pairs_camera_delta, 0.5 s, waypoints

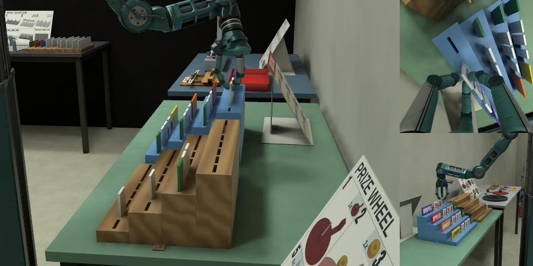R 96 -142 1480, -1 95 32, -39 -30 87, 9, tips 0 -13 152, 10 6 151, -11 6 152. Base. Camera 519, -1 -95 -30

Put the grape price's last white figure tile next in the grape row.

position x=+0 y=+10 z=+3 grip=+3 thumb thumb_x=+0 thumb_y=-1 thumb_z=+0 index index_x=+2 index_y=+1 index_z=+0 middle middle_x=-2 middle_y=+1 middle_z=+0 | base forward=+0 left=+0 turn_left=+0.0
